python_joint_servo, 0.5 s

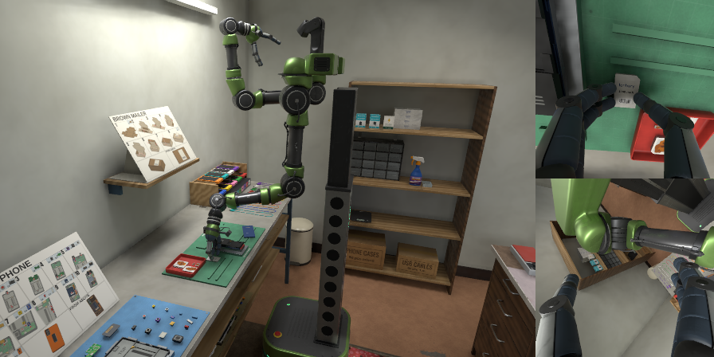R joints -34 80 95 7 100 -3, 306 -111 1761, -57 -42 -71, 50 51 -70, 126, tips 0 -75 146, 12 74 147, -12 74 147. L joints 21 -6 89 -39 -72 -100, 399 406 884, 0 0 -100, -3 100 0, 23, tips 0 21 145, 12 -20 147, -12 -20 146. Torso joints 823. Base. Camera -202 1627 1694, 26 -91 -31, -96 -28 2
right.servo_j([-0.594, 1.392, 1.662, 0.121, 1.754, -0.057])
right.gripper.move(0.126)
right.move_thumb(0.000, -0.075, 0.146)
right.move_index(0.012, 0.074, 0.147)
right.move_middle(-0.012, 0.074, 0.147)
left.servo_j([0.367, -0.111, 1.560, -0.686, -1.252, -1.746])
left.gripper.move(0.023)
left.move_thumb(0.000, 0.021, 0.145)
left.move_index(0.012, -0.020, 0.147)
left.move_middle(-0.012, -0.020, 0.146)
torso.move(0.823)
base.move(0.000, 0.000, 0.000)

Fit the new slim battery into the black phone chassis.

right.servo_j([-0.594, 1.392, 1.661, 0.121, 1.754, -0.057])
left.servo_j([0.372, -0.107, 1.537, -0.685, -1.231, -1.737])
left.gripper.move(0.017)
left.move_thumb(0.000, 0.015, 0.145)
left.move_index(0.012, -0.015, 0.147)
left.move_middle(-0.012, -0.015, 0.146)
